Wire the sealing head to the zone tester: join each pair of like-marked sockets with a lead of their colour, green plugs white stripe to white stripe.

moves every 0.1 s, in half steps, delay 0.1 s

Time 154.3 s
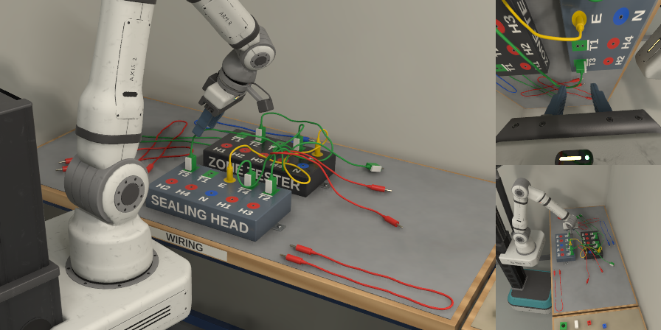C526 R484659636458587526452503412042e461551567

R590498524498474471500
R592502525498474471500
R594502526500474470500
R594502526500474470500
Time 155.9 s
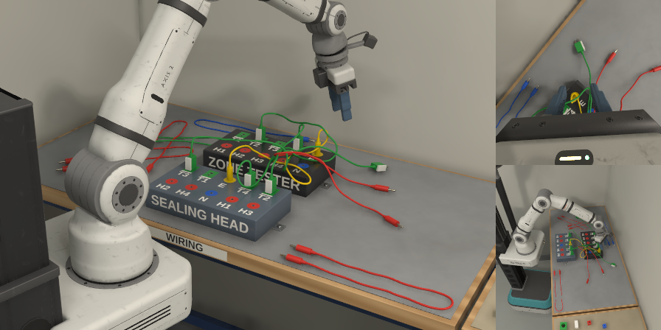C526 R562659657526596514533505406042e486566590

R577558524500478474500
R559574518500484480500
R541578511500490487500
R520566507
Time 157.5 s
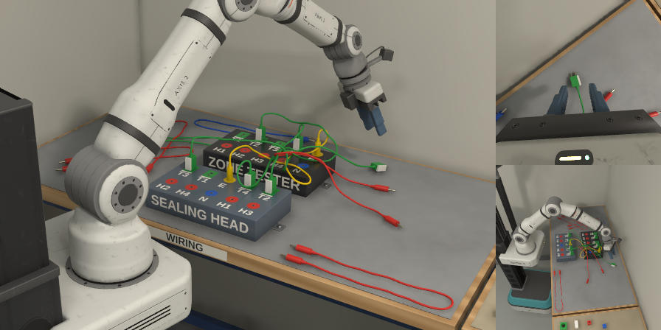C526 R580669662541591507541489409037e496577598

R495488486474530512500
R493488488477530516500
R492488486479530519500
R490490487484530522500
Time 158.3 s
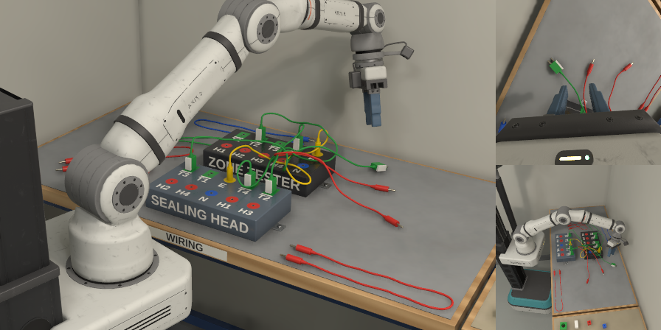C526 R578664657510595471507470405037e505595610

R495494496497520510500
R496498498500548493500
R499498498500578477500
R499498498500594470500
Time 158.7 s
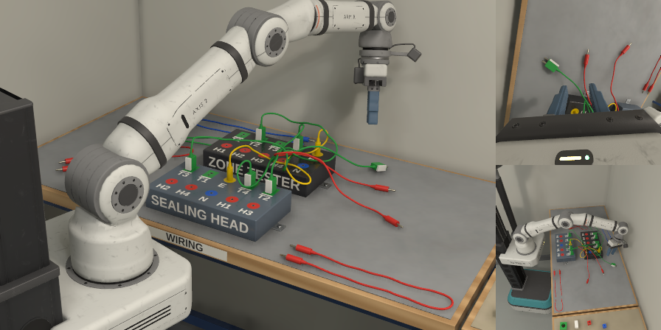C526 R576663656499595469481470407037e509602611

R499500498498598468500
R500500500499600466500
R500500500499598466500
R500498500500598467500
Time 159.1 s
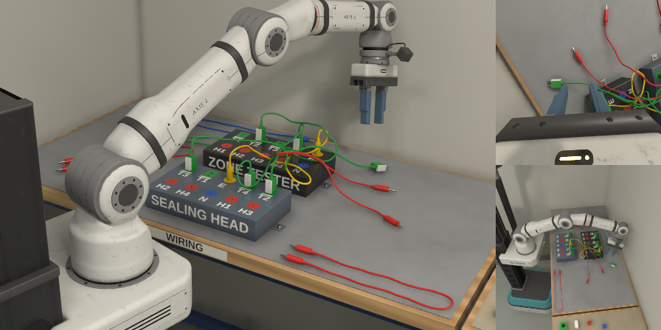C526 R577663656500595469419482444037e509602611

R500500500498598468500
R500500500498598468500
R500500500498598468500
R499498498500600467500
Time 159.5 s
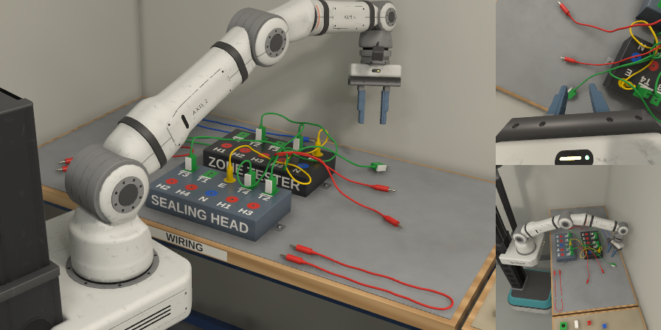C526 R576663656499595469401503511037e510602611

R499500498500600467500
R500500500499598466500
R500500500497598467500
R500500500498598468500
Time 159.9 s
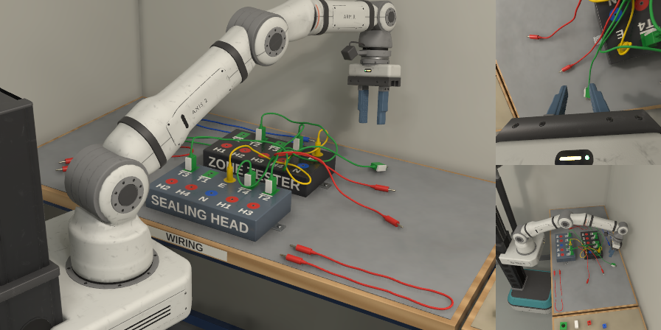C526 R577663656500595469436524573037e509601611

R500500500500598467500
R499498498500598467500
R499498498500598467500
R500498500500598467500
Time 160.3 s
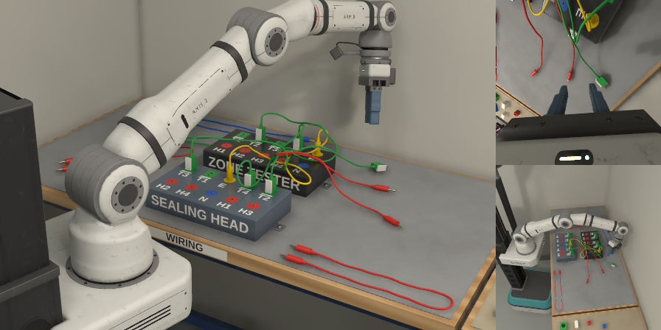C526 R576663656499595469505531595037e509602611

R500500500500600467500
R500500500498600468500
R500500500498592471500
R499500498498562484500
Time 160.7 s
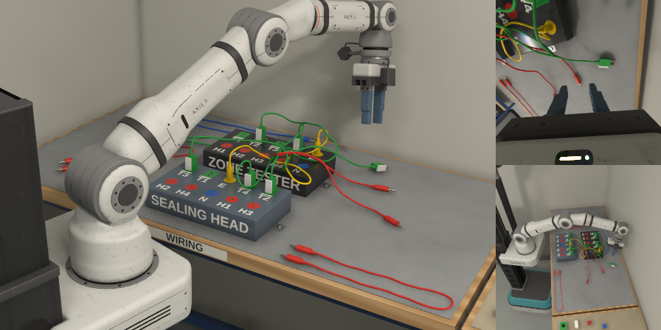C526 R576663656499595469572522565037e510602611

R496498498500532500500
R493498498503522513500
R492500496505524519500
R490500497507528522500
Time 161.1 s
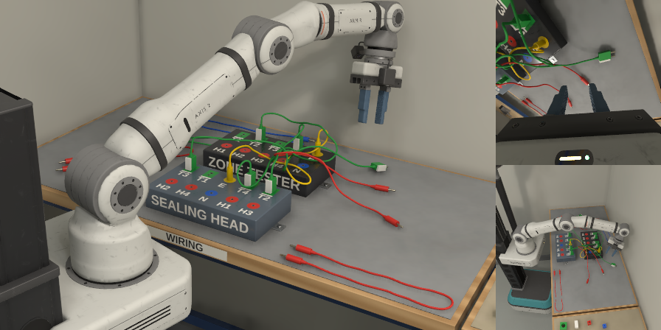C526 R575663656489595471587523544037e512606611

R490498497510530525500
R490498500514530525500
R490500500517530522500
R490496500520530520500
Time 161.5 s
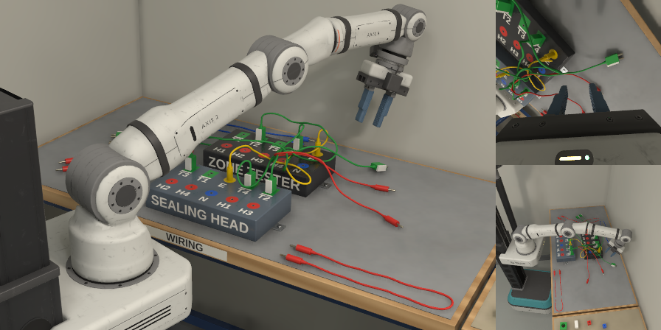C526 R574663656468593483589536527037e519615609

R494496502522528516500
R495498504525528513500
R495496506527530509500
R498494504528530506500
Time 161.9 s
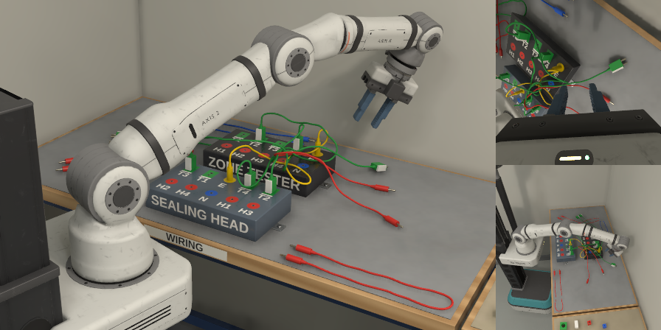C526 R572663656456590507589542515037e521608602

R499496506528530504500
R501498504529528498500
R501496504529528495500
R502496503527530492500
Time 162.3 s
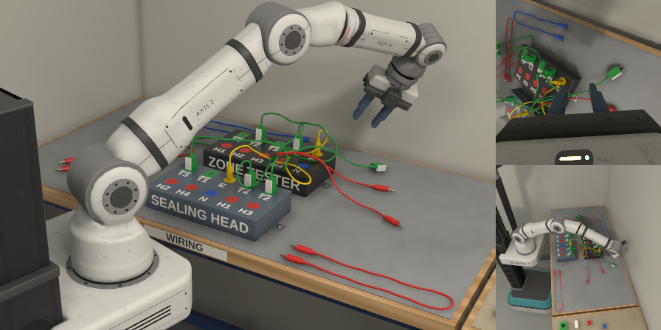C526 R572662658460585534591541505037e518595593

R504498505525530490500
R505496504524530489500
R505496504523530484500
R507498502522530483500
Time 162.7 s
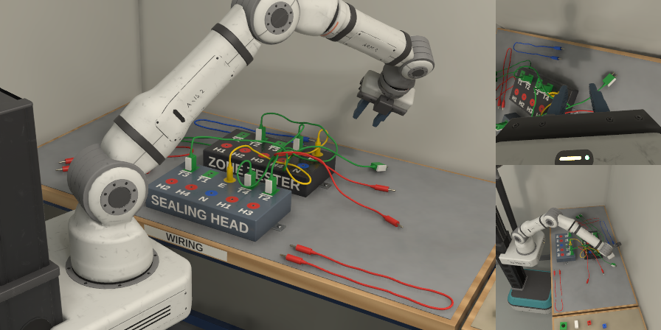C526 R573662658476579557593535492037e512583586

R507500502519528483500
R504500499511518489500
hold
hold
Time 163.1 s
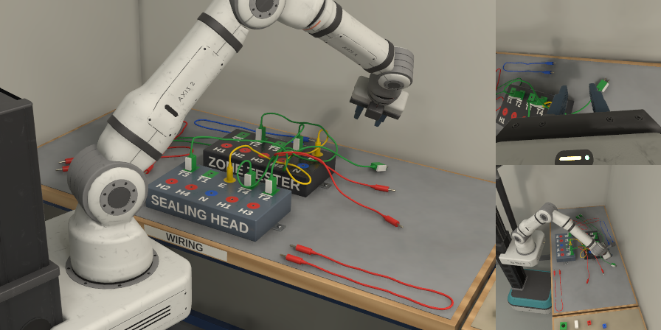C526 R574661659494573568594527480037e506575581

hold
R504500502505514491500
R507502502512526483500
R506502498514532479500
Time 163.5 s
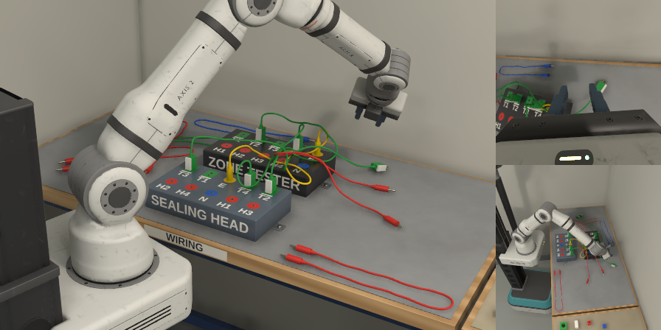C526 R575662659501572570594524474037e504574581

R509504498511532479500
R509504498507532477500
R509504498507532477500
R508504494506530478500
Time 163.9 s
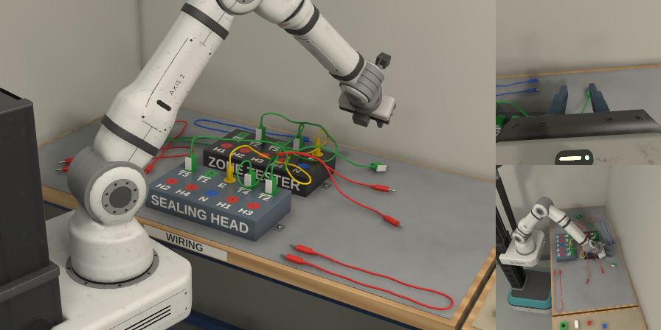C526 R576662659528564572588511455037e498569580

R508506494504528482500
R506518495502524483500
R503544498502518486500
R506570498501512492500
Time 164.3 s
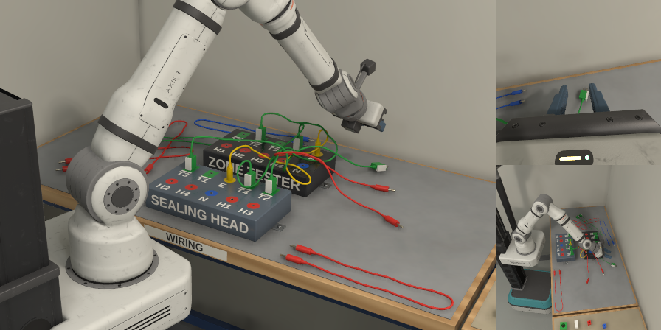C526 R578666658549557566579502439037e494567582

R504588499
R503586500
R503566500500502500500
R501538502
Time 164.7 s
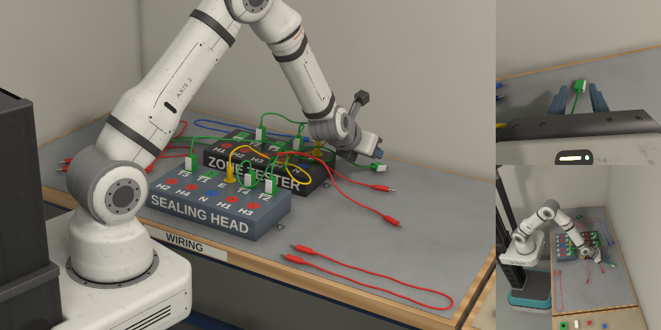C526 R578683658553556564577500436037e501575588

R500516500
hold
hold
hold
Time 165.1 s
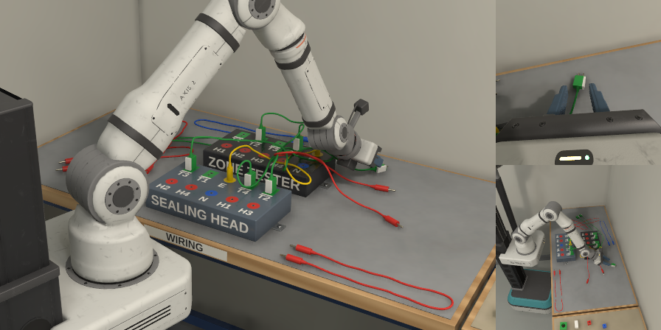C526 R578687658553556564577500436037e504578590

hold
R512506516499502498500
R525514529499506498500
R528524534
R524528527
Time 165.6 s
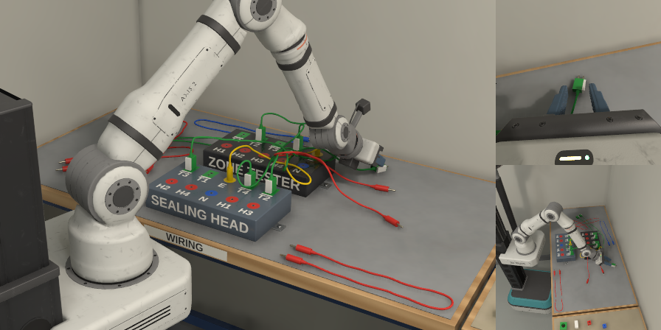C526 R581688661555556563576500435037e505580592

R515524516
R507520510
R502514503
R500510500
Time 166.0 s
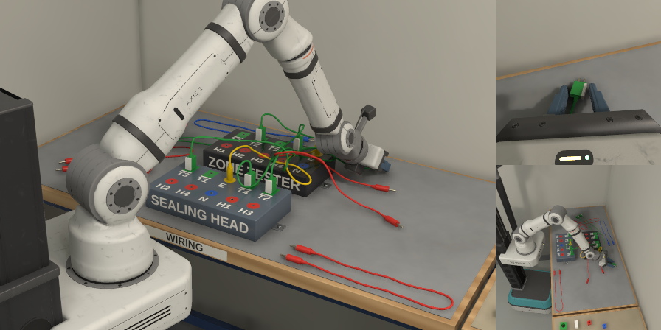C526 R585693665555556562575500434037e508586596

hold
R500502500500500500463
hold
hold
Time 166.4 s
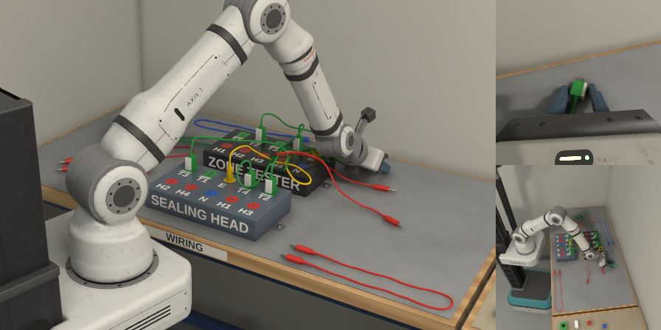C526 R585694665555555562575500434037e509587596

hold
hold
hold
hold
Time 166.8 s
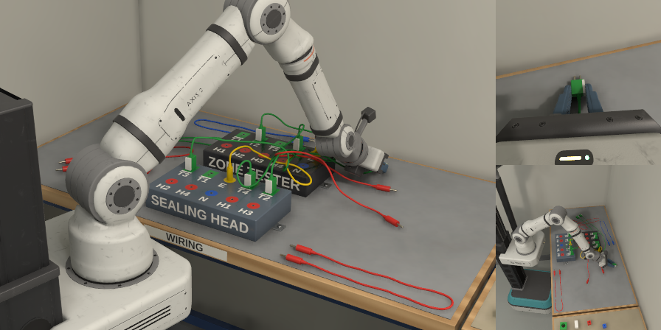C526 R585694665555555562575500434024e509587596

hold
R500488500
R500470500
R500438500
R499412498
R497400500
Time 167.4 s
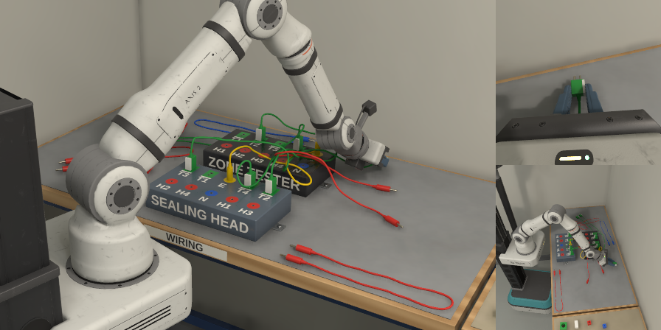C526 R585688665555556562575500434024e506583595

R494400502502498499500
R486414505505490496500
R475432507509480495500
R465452510512472493500
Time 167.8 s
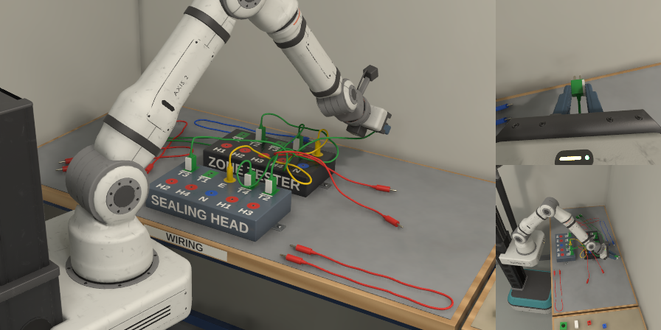C526 R583668665554554564577500436024e497572588

R457466513515468493500
R453476514514466495500
R451478512512464496500
R450482511509462498500
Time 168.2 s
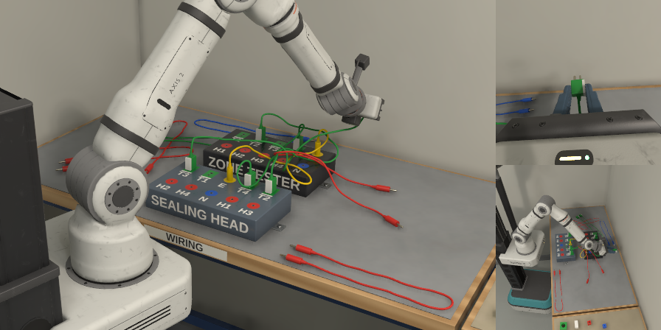C526 R575660668541545579589501454024e496569584

R450484508507460500500
R452484507504460502500
R450486508501462502500
R453486508498464501500
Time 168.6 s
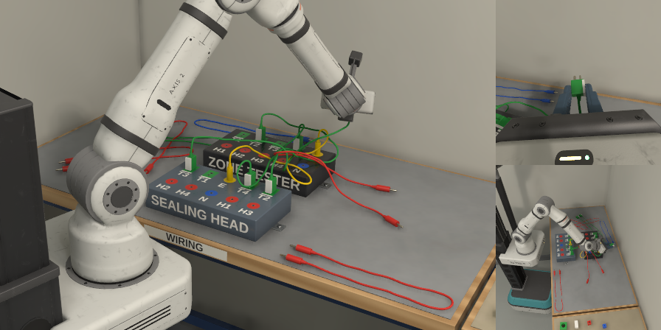C526 R565656670517541590598502481024e497569582

R458488507496466501500
R470492503496474501500
R478494501496480495500
R490496500502474463500
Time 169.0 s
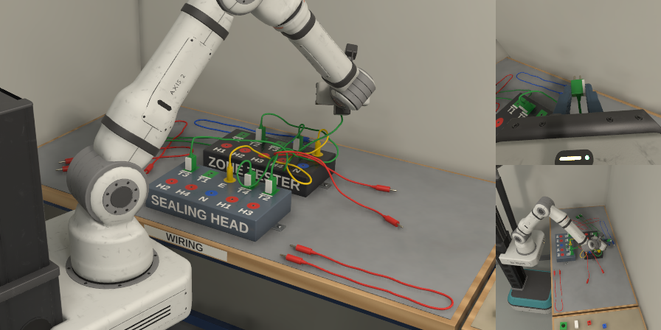C526 R556654671496543590600502504024e498569582

R497496500507462427500
R500498500510454409500
R500500500511454406500
R500500500511454406500
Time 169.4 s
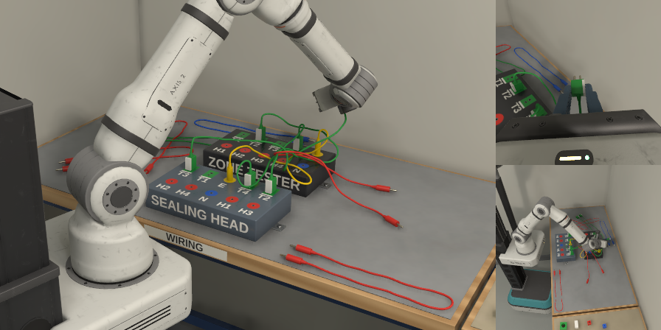C526 R555653671492544590587460527024e498569582

R500500500508454405500
R500498500508454405500
R500500500510454404500
R500500500510452404500
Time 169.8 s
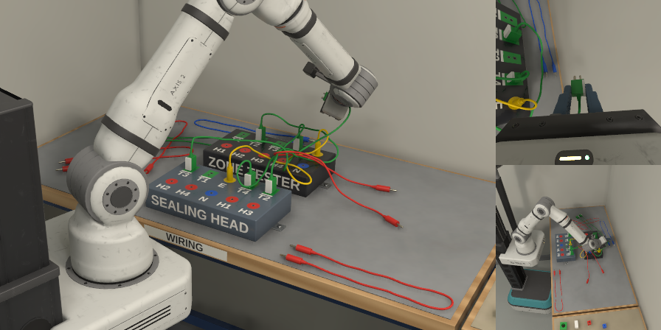C526 R555653671492544590530415544024e498570582

R500500500510452404500
R500498500510454404500
R499500498510454404500
R499500498510454404500
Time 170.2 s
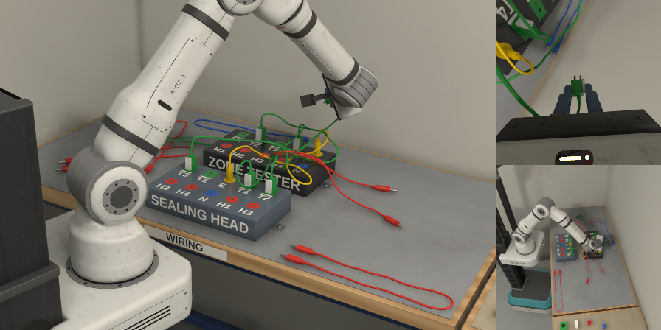C526 R555653671492544590455418536024e498570582

R500500500510454404500
R500498500508454405500
R500498500508452405500
R500498500510452404500
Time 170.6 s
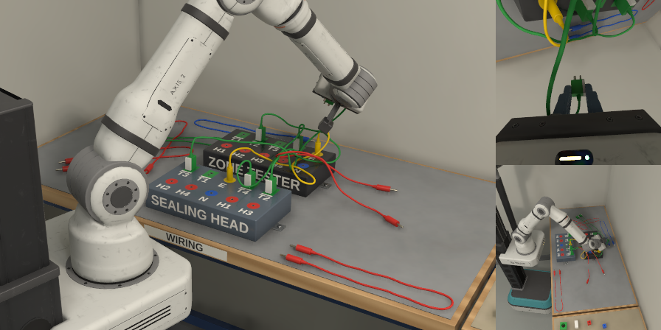C526 R555654671493544590406468508024e497569582

R500500500510456411500
R493498500504468444500
R484496499499478478500
R473494501493476498500
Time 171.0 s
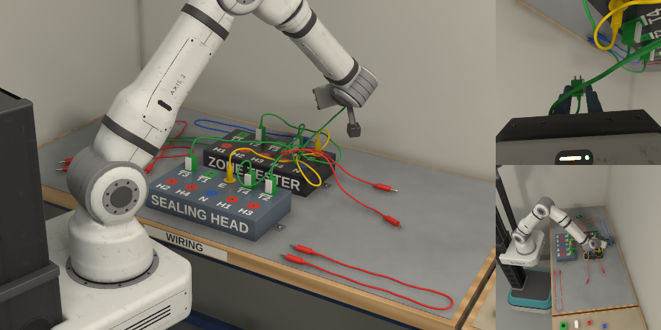C526 R554653671491544589406525478024e498569582

R464494502488472501500
R457494503484468499500
R454494503482466499500
R454496500479466499500
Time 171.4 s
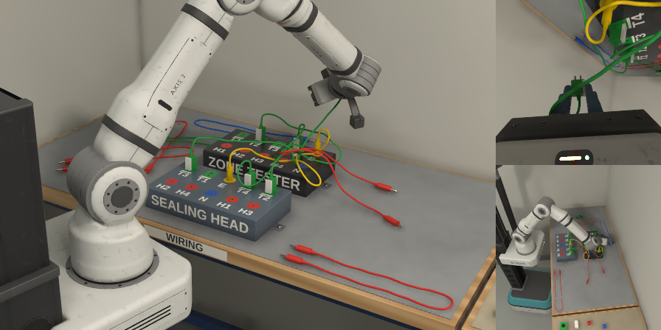C526 R547652672476551582412524459024e497570583

R459496499478468497500
R459496499476470496500
R460496498475470494500
R460498498475472494500
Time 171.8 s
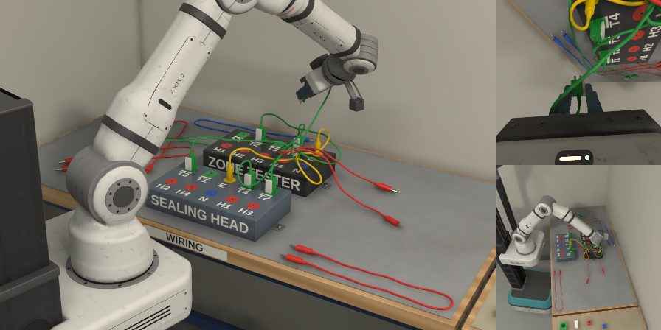C526 R538651672459564566425517437024e496570586

R463498498474472492500
R463500498473474491500
R468508497473476491500
R475528497478482491500
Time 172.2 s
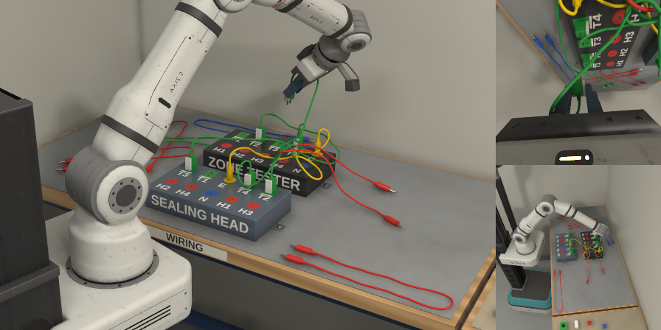C526 R530651672452577543440507420024e493571591

R483552498485488494500
R492574499492494496500
R497586500
R500572500
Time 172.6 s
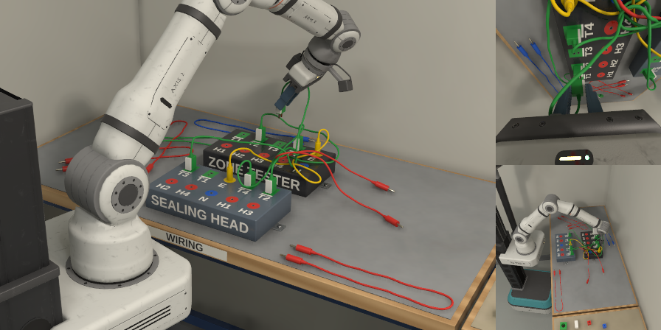C526 R526661671453583529448500415024e493574596

R499548498502500499500
R500522497
hold
hold
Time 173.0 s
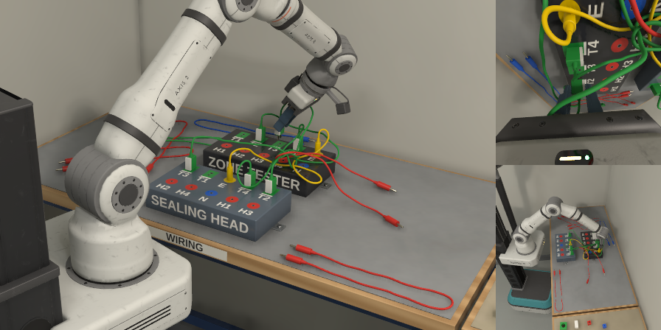C526 R526672671453583529448500414024e496578599

hold
hold
hold
hold
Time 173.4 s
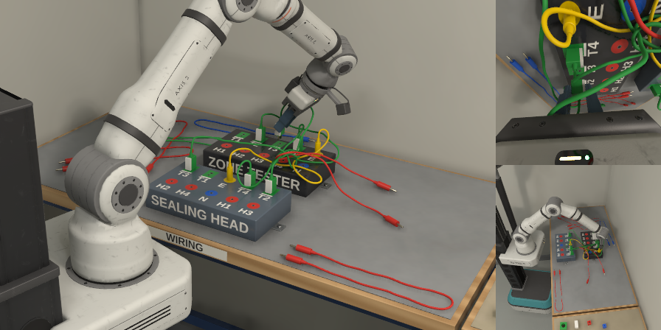C526 R526673671453583529448500414024e496578599

R498508501
R498514501
R498514501
R500510500
R500510500
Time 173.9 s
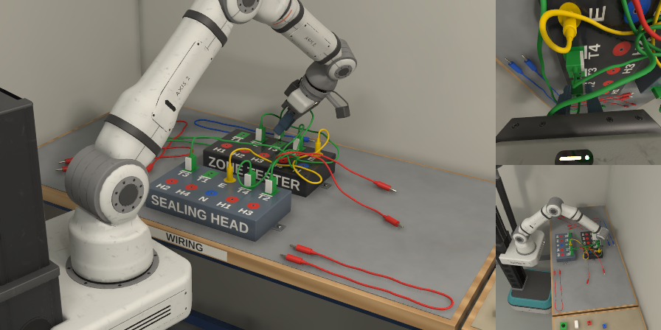C526 R526675671453583529448500414024e497578599

R500510500
R500508500
R500508500
hold
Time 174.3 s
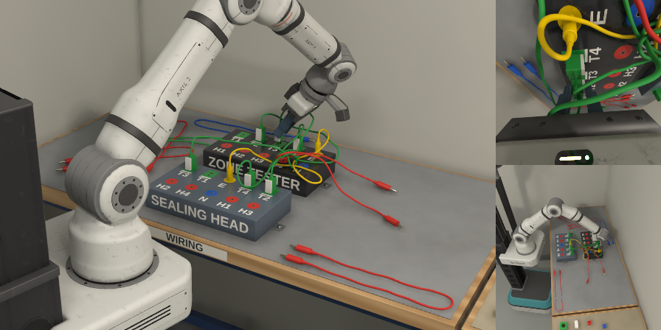C526 R526676671453583529448500414024e497579600

R500506500
hold
hold
R500516500
R500524500
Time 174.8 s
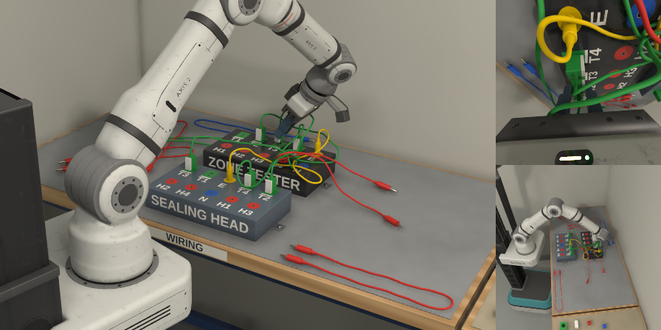C526 R526677671453583529448501414024e497579600

R498528501
R497532502
hold
R497522502
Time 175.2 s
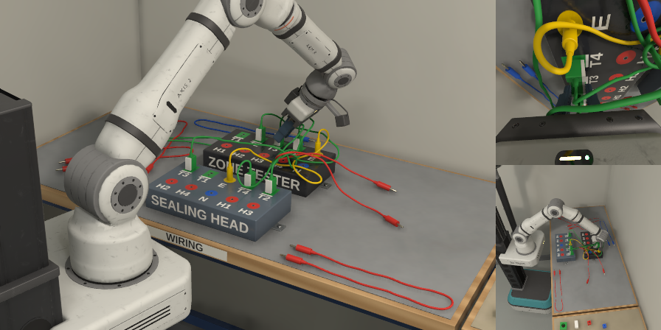C526 R526679671453583530448501414024e498580601

R498510501
R500500500
R500498500
hold
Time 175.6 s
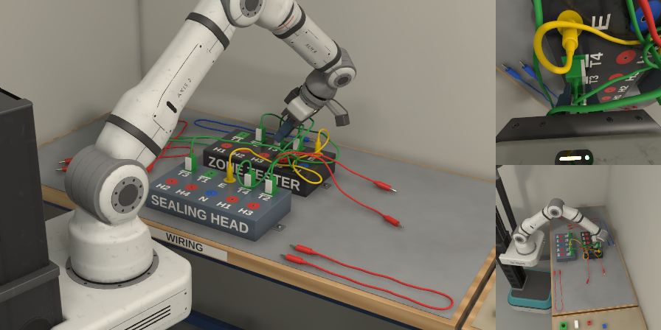C526 R526679671453583529448500414024e498580601

hold
hold
R500502500
R500506500500500500516
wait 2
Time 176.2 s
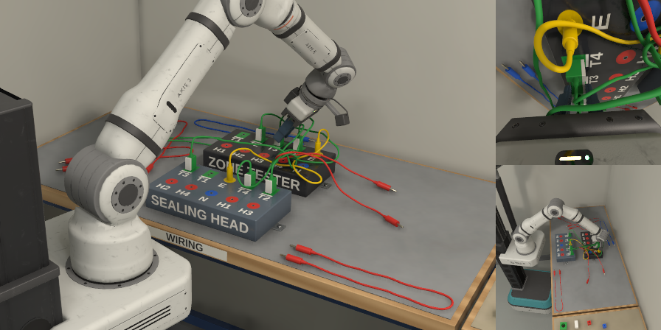C526 R526679671453583529448500414024e498580601

hold
hold
hold
hold
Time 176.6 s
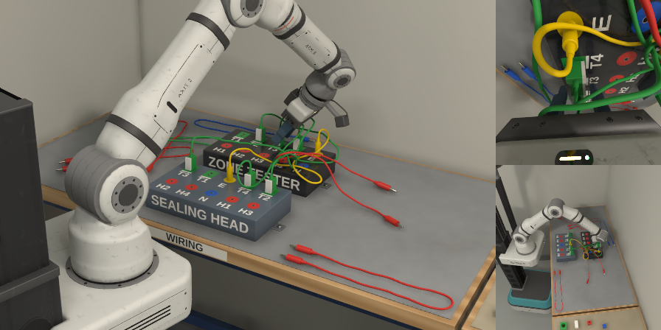C526 R526680671453584529448500414040e498581601

hold
R506482495
R515462491
R523436487
R525420486
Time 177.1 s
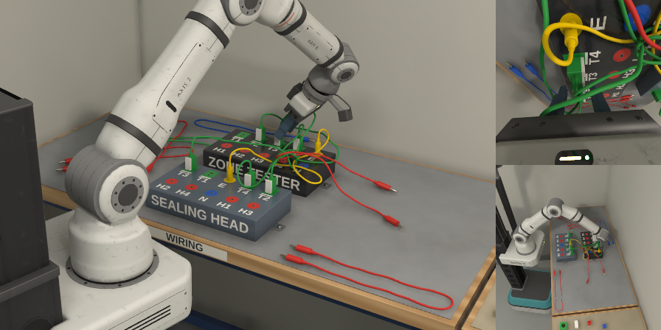C526 R528675670453584529448500414039e498579599

R523416487496500495500
R524424489494500489485
R530448487491500479500
R538470481488498471500
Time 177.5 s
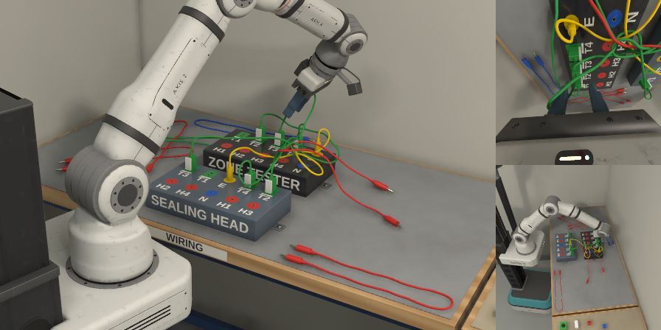C526 R533660667457587525449499414031e495575595

R540488477484498467500
R540500477482498466500
R540502477480498465500
R540502477480498465500
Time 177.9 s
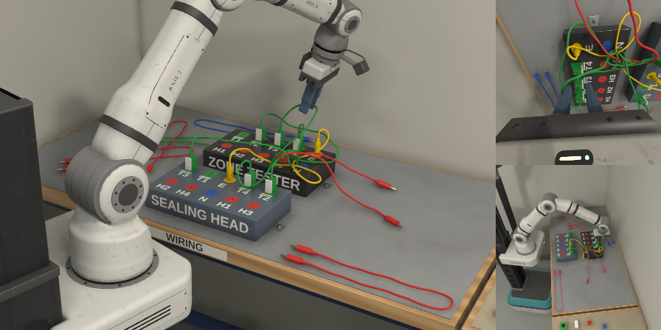C526 R541658663479597514450501413024e491571594

R540502477480498465500
R541502478480498465500
R542500475480500465500
R540498477480500465500
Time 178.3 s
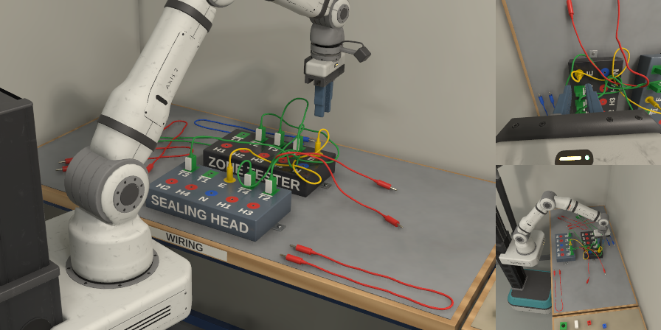C526 R550658658504600499451501413024e488570594

R540498477480498465500
R540498477480498465500
R540498477482498466500
R540500477482498466500
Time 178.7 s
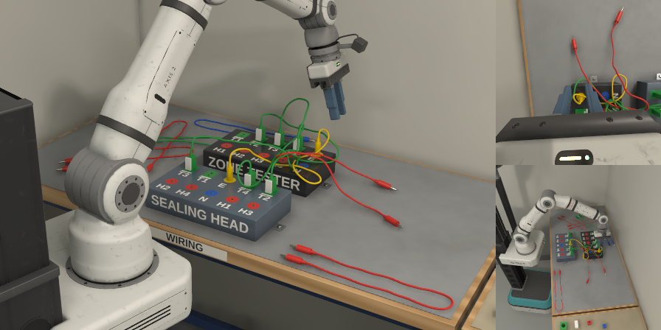C526 R558658653528595486452501412024e485569596

R540508477480498465500
R539518478480498465500
R539530478480498465500
R537540479482498466500
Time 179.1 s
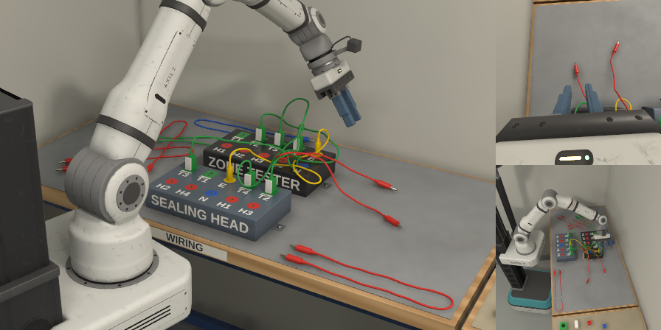C526 R566660648551582474453501412024e485571598

R529556482486498473500
R520572487490498480500
R514584492494500489500
R511588494
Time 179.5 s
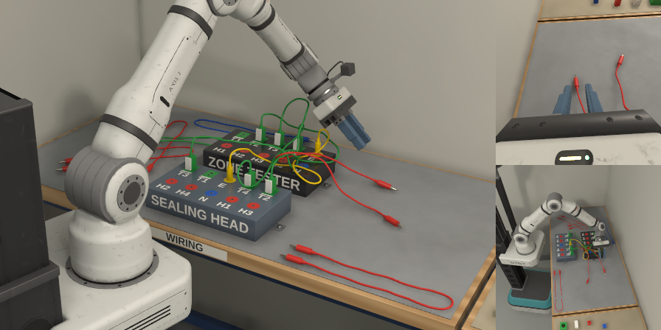C526 R572674644564569467454500411024e488577605

R510568493
R508544494
R504524495
hold
